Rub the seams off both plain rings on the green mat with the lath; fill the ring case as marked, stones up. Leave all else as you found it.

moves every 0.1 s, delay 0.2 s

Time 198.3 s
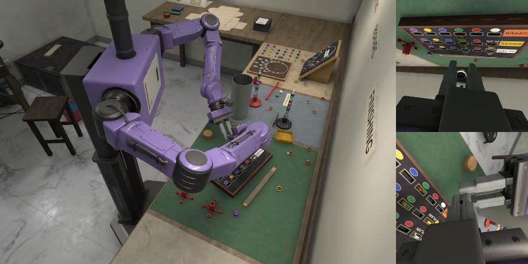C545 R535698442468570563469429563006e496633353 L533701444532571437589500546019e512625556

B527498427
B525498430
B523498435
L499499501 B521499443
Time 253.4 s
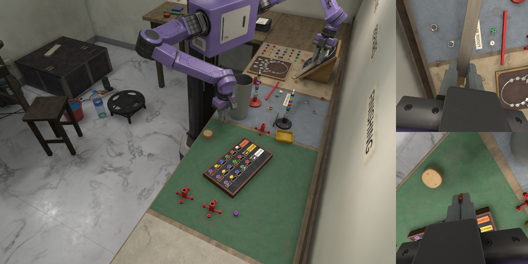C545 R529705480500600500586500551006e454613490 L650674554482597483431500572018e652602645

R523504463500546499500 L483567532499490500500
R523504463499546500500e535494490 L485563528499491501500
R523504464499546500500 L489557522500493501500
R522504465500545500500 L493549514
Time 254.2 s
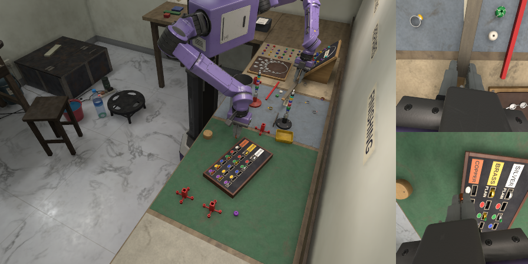C545 R544708456500600500587500451006e478608483 L641715570484597479419499558018e653616653

R503514495 L500524501e504508487
R501514498500503500500 L500516500e503504489
R500512499 L500509500e502501493
R500507500 Le501500495
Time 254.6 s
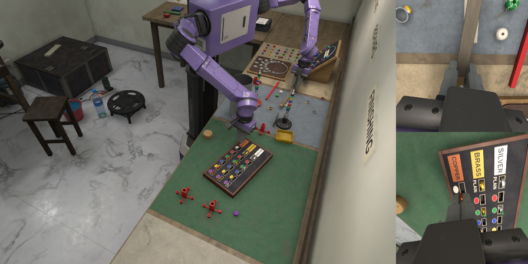C545 R547711451500600500574500432006e484609482 L641725571484597479419500558018e655619647

L500502500
hold
hold
hold
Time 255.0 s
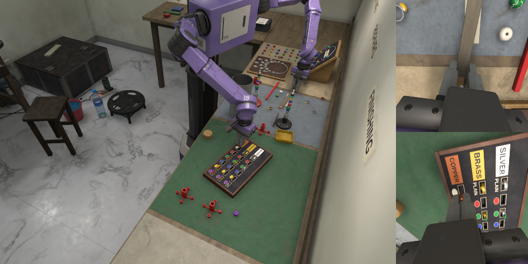C545 R547714451500600500573500432006e486610481 L641727571485597479419500558018e656619645

R500500500 L500500500500500500524
R500501500 L500499500
R500504500 L500494500
R499507500e499507499 L500488500
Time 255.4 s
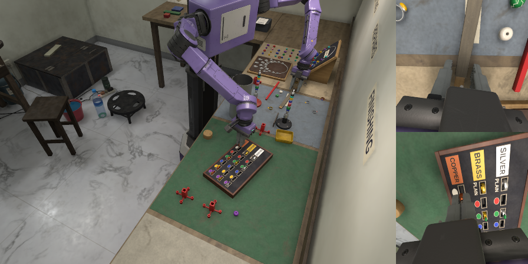C545 R547714451500600500573500432006e485610481 L641727571485597479419500558042e656619645

R499512500 L500477500
R499516500 L499469500
R500517500500500499500 L499468500
R500515500 L499472500
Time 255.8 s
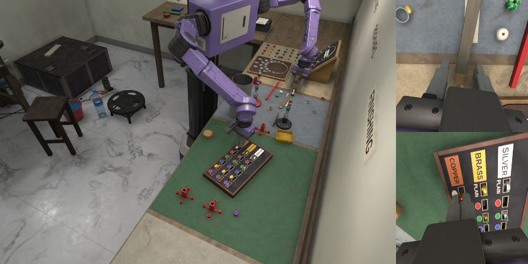C545 R547717451500600500573500432006e486612481 L641723571485597479419500558042e655618648

R500511500 L500482500
R500507500
L500497500
hold
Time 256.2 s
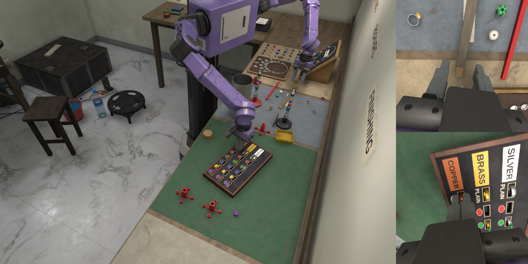C545 R547721451501600500573500432006e487615480 L641714571485596479419500558042e653617654

R500501500
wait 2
R500501500500500500515 L501500499501498500500
R500500500 L502500499501494501500
R500495500 L506500497503485502500
R500488500 L511499495505475504500e502495491
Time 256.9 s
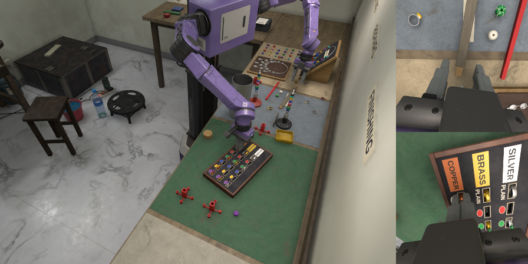C545 R547722451500600500573500432008e487615480 L641714571485597479418500558042e653616654

R500478500 L516499493508464505500e504491483
R500472500 L520499491510455507500e505490479
R500473500 L521499490510450507500
R500480500 L522500489510447507495
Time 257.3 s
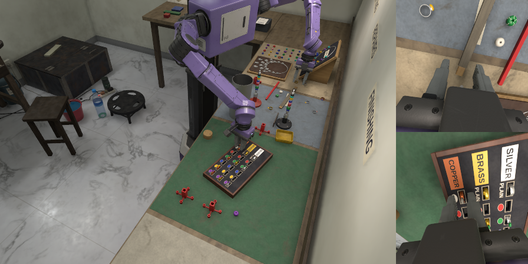C545 R547719451500600500573500432021e486613481 L644714569486597480407494536042e654615651

R500488500 L522500489510446506500
L523499489510445505500
L523499489509445505500e500486472
L523499489509445504500e499488473
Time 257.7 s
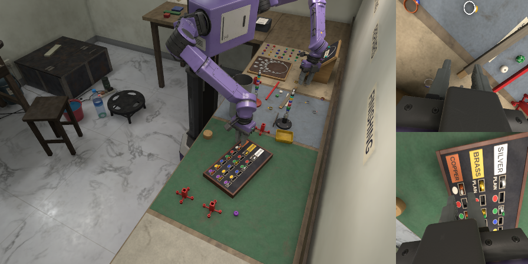C545 R547711451501600500573499432021e484609481 L651714566489598485404485477037e655610642

L522499489508446504500
L522499489508446503500
L523499489507445502500
L523499489507445502500e495489469
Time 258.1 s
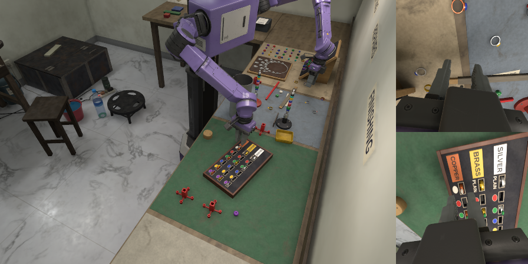C545 R547711451501600500573500432021e483609482 L659713562492599489437486423037e655606632

L523499489506445501500e495492470
L522500490506445501500e494493470
L523499489506445500500e492493468
L523499489505445499500e491494468
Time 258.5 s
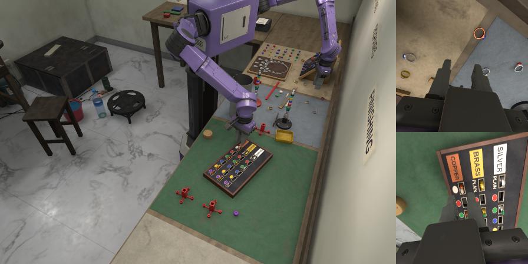C545 R547711451501600500573500432021e483609482 L667713559495600493495493400037e653602622

L521499489505448499500e491497470
L519500490504452498500e492499473
L515503493503463498500e494502478
L511507495502474499500e496505483
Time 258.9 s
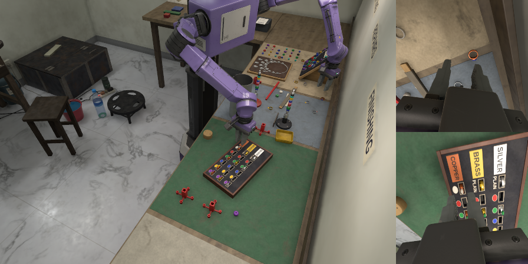C545 R547711451500600500573500432021e484609482 L674713555498600498555499416037e651600612

L506514498501486499500e499509488
L503519499500493500500e501513491
L501518500
L500513500
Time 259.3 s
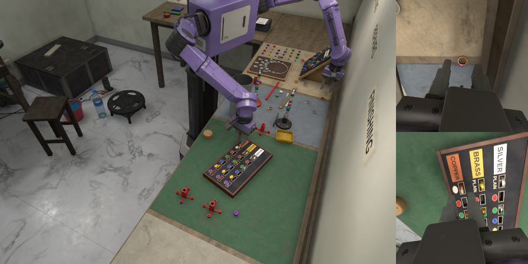C545 R547711451500600500573500432021e484609482 L678715553499600500581501441037e649601605

L500507500
hold
hold
hold
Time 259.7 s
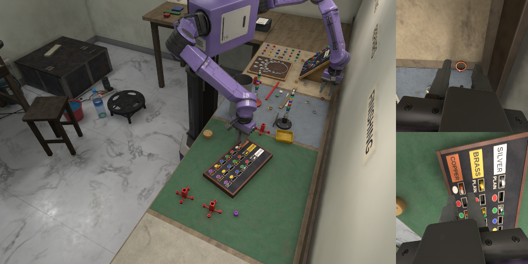C545 R547711451500600500573500432021e484609482 L679720553499600500582501443037e650605603

L499502500500500499492
L499504499
L499509499
L500514500
